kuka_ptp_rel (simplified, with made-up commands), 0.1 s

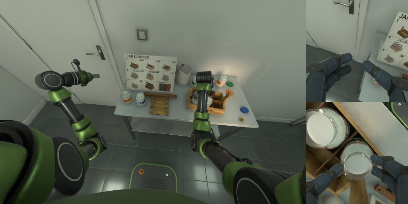R joints 1 26 93 -26 -88 -143, 646 -279 123, -1 1 -100, -71 71 1, 45, tips 0 -31 144, 12 31 146, -12 31 146. L joints 37 20 130 58 -106 89, 561 418 331, 74 20 -64, 26 -97 0, 18, tips 0 18 145, 12 -17 147, -12 -17 147. Torso joints 634. Base. Head 6 55. Camera 104 8 789, 56 6 -82, 10 -99 0

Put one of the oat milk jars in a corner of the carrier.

R: GRIP(49.8)
R: SET_thumb({thumb_x 0.0, thumb_y -1.5, thumb_z 0.0})
R: SET_index({index_x 0.0, index_y 1.8, index_z 0.0})
R: SET_middle({middle_x 0.0, middle_y 1.8, middle_z 0.0})
